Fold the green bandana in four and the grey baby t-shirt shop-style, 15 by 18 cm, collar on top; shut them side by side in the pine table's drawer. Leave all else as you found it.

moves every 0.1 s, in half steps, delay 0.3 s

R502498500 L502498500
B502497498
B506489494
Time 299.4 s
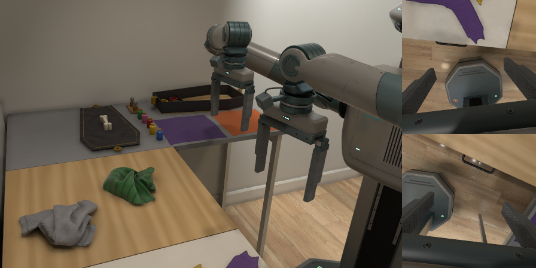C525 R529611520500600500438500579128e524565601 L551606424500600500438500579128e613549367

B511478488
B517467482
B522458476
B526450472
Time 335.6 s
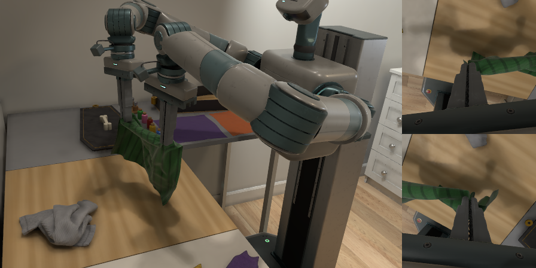C525 R454602501505599488432512573003e455544594 L484601467495599512426488566002e540552394

R523446588499520496500e527480583 L498446569503532505500
R526452591499520496500 L498452573502528507500
R527458594499520496500 L502458575501526504500
R529462596499520496500 L503462579501522504500e466470552
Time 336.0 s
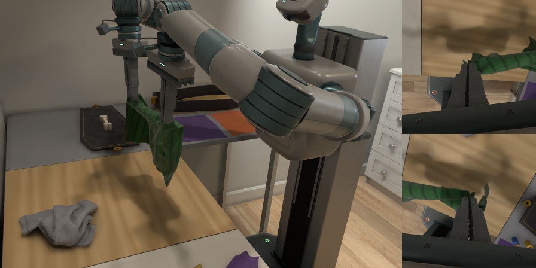C525 R457591516506599486442515580003e459540607 L483590478494599514440485579002e535547401

R529466596501518496500 L504466582501520504500
R531472597501518496500 L505472584501520504500
R531476595501518496500 L509476585501520504500
R529484584501516496500e534510575 L509484575501518504500
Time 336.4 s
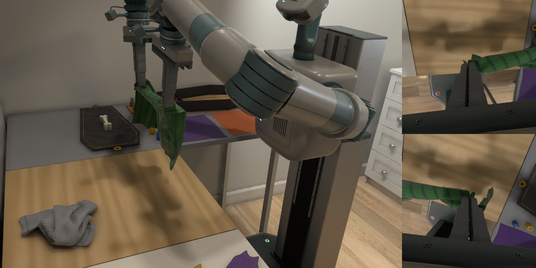C525 R461585531507599484452517586003e464539622 L483585490493599515451484586002e529542409

R524490567501512496500 L507490561501514503500
R516494541501508498500 L506494538
hold
hold
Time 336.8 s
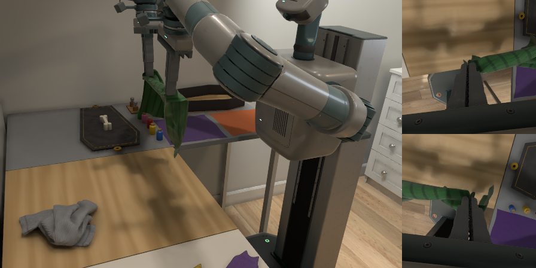C525 R465583543507598484459518589003e469541635 L484582501493599516459483590002e524539417

hold
hold
hold
hold
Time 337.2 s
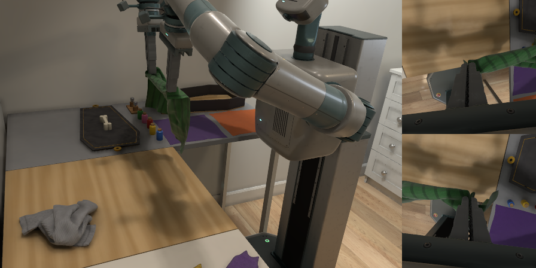C525 R466583546507598484460517590003e471541637 L484582504493598516460482590002e523539419

hold
R503498497
hold
hold
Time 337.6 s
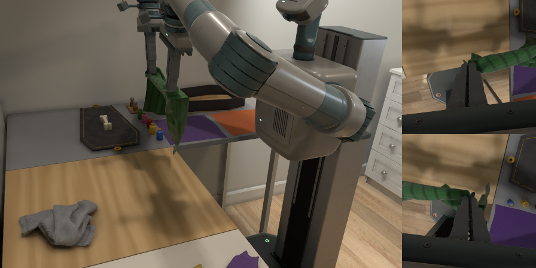C525 R466583546507598484460518590003e471541637 L484582504493598516460483590002e523539419

hold
hold
hold
hold
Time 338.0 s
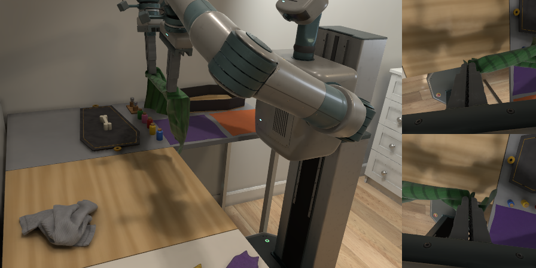C525 R466583546507598484460517590003e471541637 L484582504493598516460482590002e523539419

hold
hold
hold
hold
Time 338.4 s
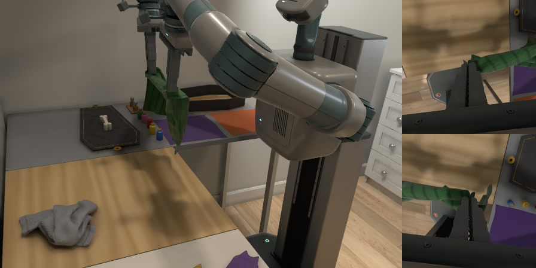C525 R466583546507598484460517590003e471541637 L484582504493598516460483590002e523539419

hold
hold
hold
hold
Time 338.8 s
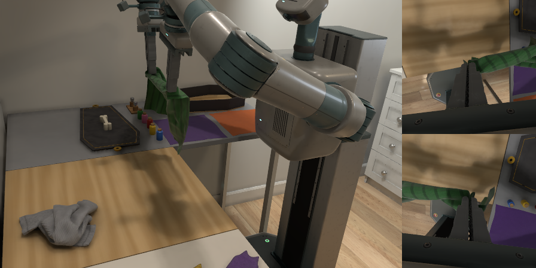C525 R466583546507598484460517590003e471541637 L484582504493598516460482590002e523539419

hold
hold
hold
hold
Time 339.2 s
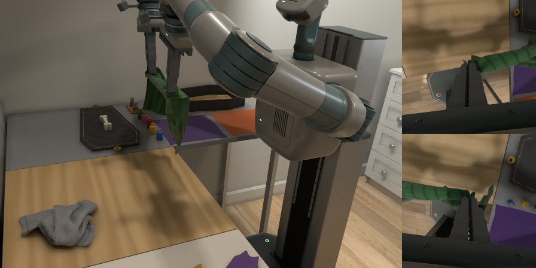C525 R466583546507598484460517590003e471541637 L484582504493598516460483590002e523539419

hold
R485498493499500502500 L485500493499500504500
R465500486499500504500 L465500486498500506500
R436502476497502508500 L437504474497500509500
R413504469496502511500e480506472 L412508466494500511500e487512506
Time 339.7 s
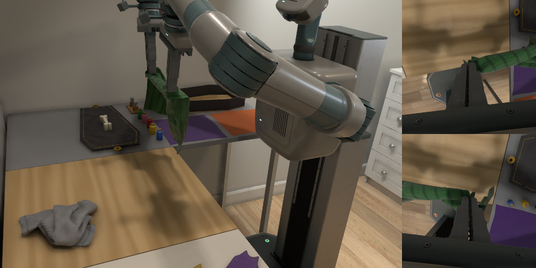C525 R466583546507598484460517590003e470541637 L484582504493598516460482590002e523539419

R396508463495502515500e479506470 L398512459493498515500
R391510461492502516500e477510467 L392514457492498516500
R391514459492502516500e476512464 L393518460492498516500
R391516459493502515500e475514462 L393520460494498517500
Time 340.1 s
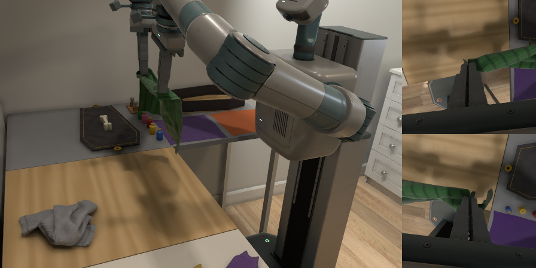C525 R456583542504598483460517590003e468542633 L474583500489598514461483590002e521540420

R393520460496502513500e474514458 L394524458495498515500
R393524460496502511500e472516452 L395528456496498511500
R398532459496502511500e472520452 L398534459497500509500
R403542461496500511500e473524455 L403542463497500509500
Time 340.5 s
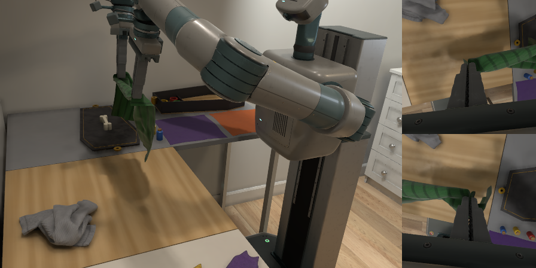C525 R436586535496598479459518590003e464544627 L454586493481598510461483591002e519543422

R429562472497500509500 L429560472495500509500
R459580484497500509500 L461578483495500509500
R499592497 L498592499
R528598510 L528598512499500504500
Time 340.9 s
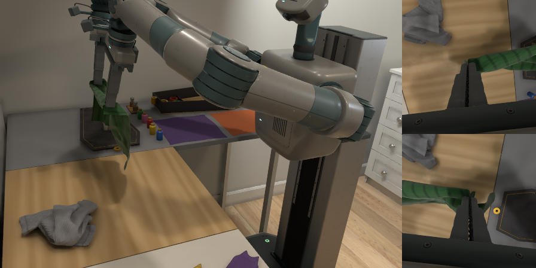C525 R422592530491597477459517590003e460547621 L440592487477597509462483591002e515549424

R551594519501500498500 L552594522503500499500
R564590528503500492500e504538539 L567590527504500493500
R576582532504500489500e506532538 L576582530505500491500
R583576535504500489500e509532541 L583576535506500489500
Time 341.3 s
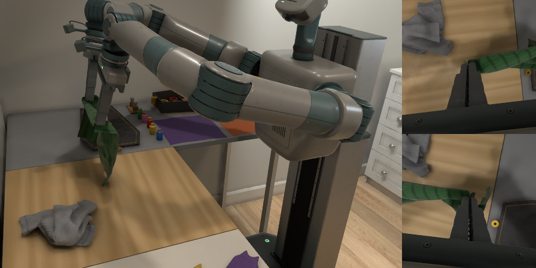C525 R421608530488596476458517589003e459554625 L440608488474596507462483591002e514556421

R589572536504500489500e510534539 L589572536506502489500
R591570537504498489500e512532540 L590570539504502489500
R590568539506498489500 L591570537504502489500
R588570538506498489500 L589570536504502489500
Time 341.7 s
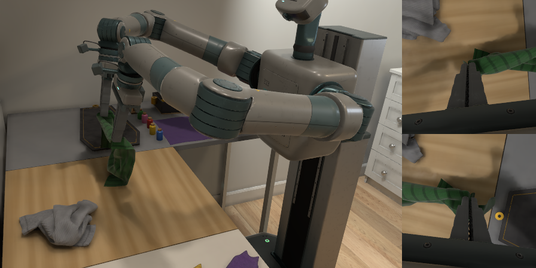C525 R433621535493597478459517590003e461559632 L452621493478597510461482591002e515563417

R588572538506500489500 L587572536506502487500
R587574536506500487500 L587574536506502487500
R587572536504500487500 L587572536506500487500
R589568536504498487500e511530525 L591570537506500487500e493544502
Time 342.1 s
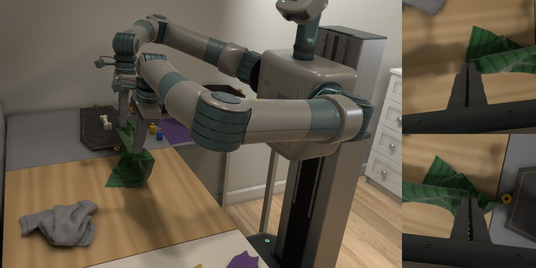C525 R445631541498598480459517590003e463564638 L464631498483598511461483591002e514569415

R594562540504498487500e513526525 L592564540506500487500e495540503
R600556542507498485500e511524523 L598556542507502485500
R602550543507498485500e513524525 L602550543507502485500
R602542543508498484500 L602542543508502484500
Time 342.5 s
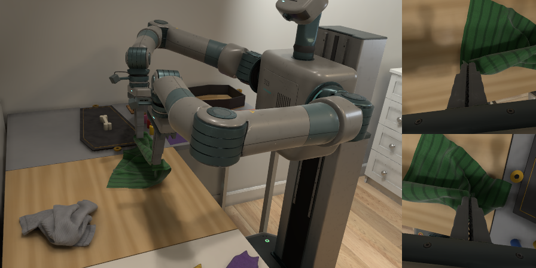C525 R461644547505598483460517590003e465569643 L479644505491598515460482590002e514576415

R590532539507498485500 L591532537507502485500
R574522531506500487500 L575524529504502487500
R546512520 L549514519
hold
